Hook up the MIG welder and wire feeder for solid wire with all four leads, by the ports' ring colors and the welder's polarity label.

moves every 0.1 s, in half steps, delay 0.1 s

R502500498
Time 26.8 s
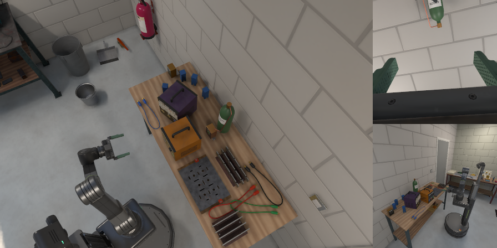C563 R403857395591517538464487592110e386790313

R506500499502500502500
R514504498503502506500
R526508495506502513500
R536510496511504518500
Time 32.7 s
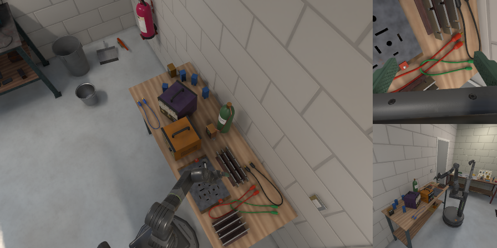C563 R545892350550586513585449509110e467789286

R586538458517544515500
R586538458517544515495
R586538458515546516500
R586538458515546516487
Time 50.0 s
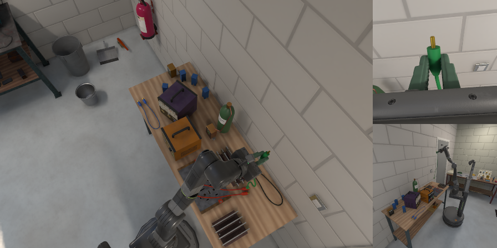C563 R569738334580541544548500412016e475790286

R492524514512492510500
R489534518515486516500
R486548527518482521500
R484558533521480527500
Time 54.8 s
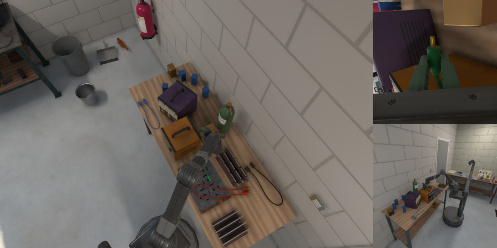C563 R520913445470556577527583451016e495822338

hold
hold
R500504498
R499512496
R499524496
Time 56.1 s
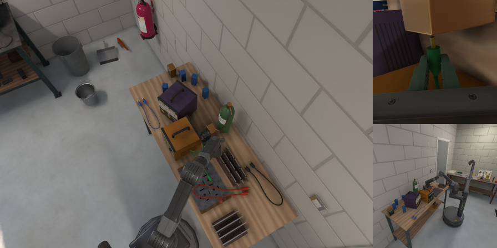C563 R520930444469556577527583451016e499831343

R499516496
R500506498
R500502498
hold
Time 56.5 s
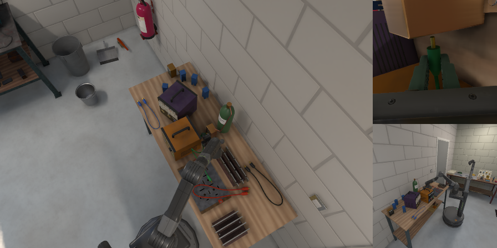C563 R520935444469556577527583451016e500834345

hold
R502498500
hold
R506498501502500498500
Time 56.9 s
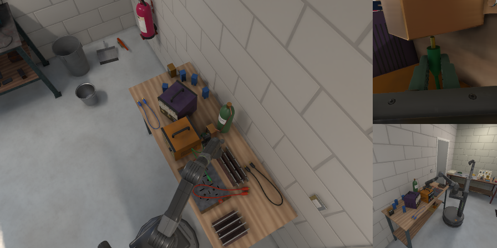C563 R520935444469556577527583451016e500834345

R511498504
R513498506
R513498506
R515496505
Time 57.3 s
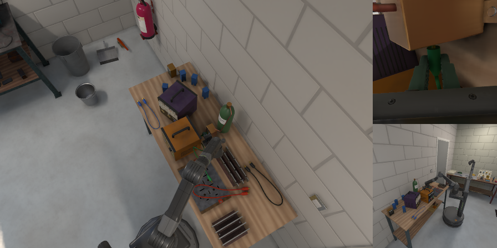C563 R522935446469556577528583451016e501835345

R518496507502502500500
R522496510
R522496510502504498500
R522496512
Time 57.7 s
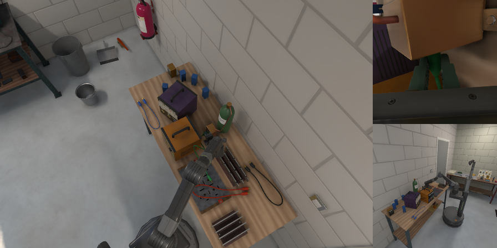C563 R524935446469556577527583451016e502837346

R522496512
R522496512
hold
hold
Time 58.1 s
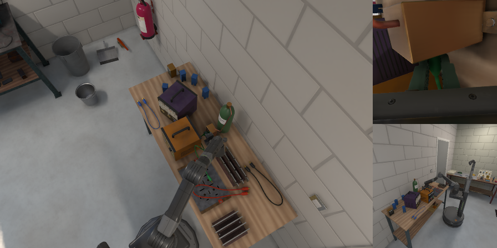C563 R524935447468556576527583451016e503838346

hold
R524496512
R529496515
hold
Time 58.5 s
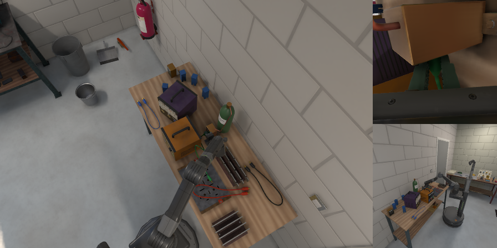C563 R525935447467556576527583451016e503838346

hold
hold
R513496506
R504496501503508495515
R502496500
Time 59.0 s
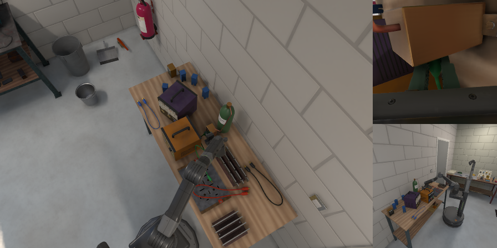C563 R525935447468556576527583451016e503838346

hold
R499498496
hold
R499492492502500500500
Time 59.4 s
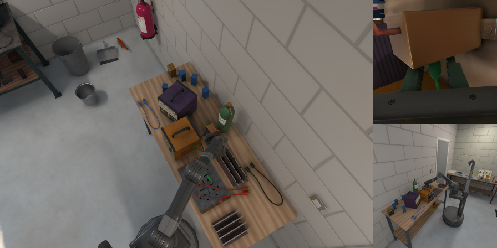C563 R526935447471556578527583451031e503836346

R502488487
R503480483
R502472479
R504460477
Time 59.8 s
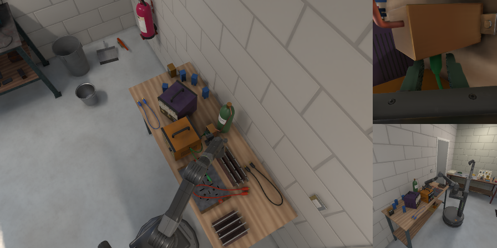C563 R526932445471555578527583452031e502833343

R504452475
R504442479
R505436481
R505434481498502498500
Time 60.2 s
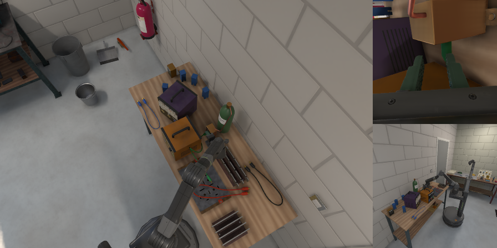C563 R527923441471555578527583452031e501827339

R504434479495504495500
R503434473492510491500
R504438465488514488500
R506446452483520483500
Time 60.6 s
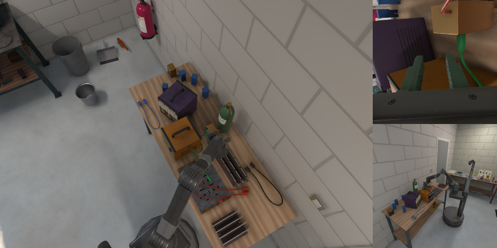C563 R528909437476559577528580448031e496817332

R510456441478524481500
R515466434478530480500
R520476429478536480500
R524488427478538480500
